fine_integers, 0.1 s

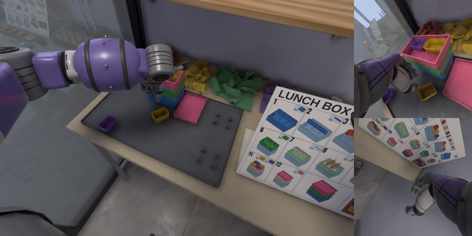R 261 -272 281, -79 -26 -55, 60 -48 -64, 46, tips 15 16 124, 21 78 125, 4 78 125, -12 79 122. L 493 274 116, -4 -6 -100, -56 -83 7, 18, tips 15 -30 124, 24 -63 126, 7 -63 126, -10 -40 66. Base. Head 24 54. Camera 135 30 566, 54 24 -81, 41 -91 0
26058,-27237,28114,-21197,-14333,13156,4631,1512,1637,12382,2097,7765,12540,407,7770,12505,-1242,7857,12176,49274,27419,11587,29418,-8959,-295,1844,1453,-2982,12444,2420,-6318,12552,672,-6333,12562,-978,-4013,6566,0,0,0,4188,9430

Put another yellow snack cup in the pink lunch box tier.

26069,-27269,28122,-21194,-14334,13158,4605,1505,1668,12435,2094,7784,12541,404,7764,12509,-1247,7871,12170,49265,27413,8204,29414,-8999,-306,1828,1467,-2977,12442,2419,-6325,12551,670,-6340,12560,-981,-4042,6514,4,-5,1,4188,9419
